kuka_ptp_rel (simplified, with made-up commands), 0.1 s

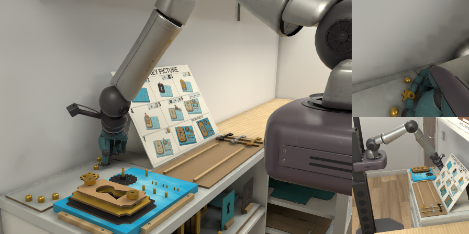R joints 13 67 18 82 82 -34 -50, 673 -69 5, 10 9 -99, 64 -77 0, 4, tips 18 33 106, 18 60 107, 6 43 69, -10 40 62, -21 39 56. Torso joints 791. Base. Camera 7 582 346, 53 -82 -22, -84 -55 0

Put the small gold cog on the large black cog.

PTP_REL {A1 0.13, A2 -0.75, A3 0.31, A4 0.25, A5 0.85, A6 -0.20, A7 -0.93}
GRIP(0.1)
SET_middle({middle_x 0.0, middle_y 0.1, middle_z -1.9})
SET_ring({ring_x 0.0, ring_y 0.0, ring_z -1.0})
